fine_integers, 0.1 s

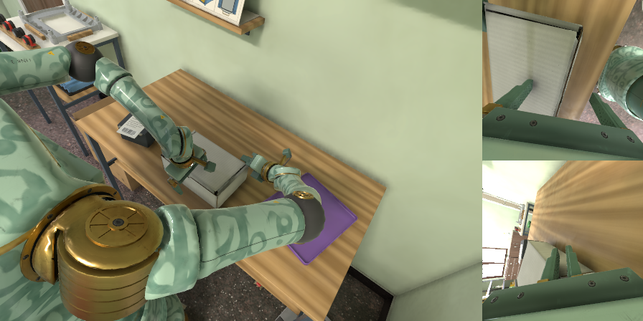R 592 -182 72, 37 80 -48, 37 -59 -72, 14. L 413 -77 95, 23 -1 -97, -97 11 -23, 110. Base. Camera 31 -388 779, 59 24 -77, 49 -87 11
59224,-18247,7152,-21209,-2007,-6386,1402,41314,-7729,9479,-19817,22056,-2493,11000,0,0,0

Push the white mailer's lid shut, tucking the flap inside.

59257,-18269,7184,-21205,-2008,-6395,1402,41172,-7695,8316,-19916,22134,-2302,11000,7,-10,3
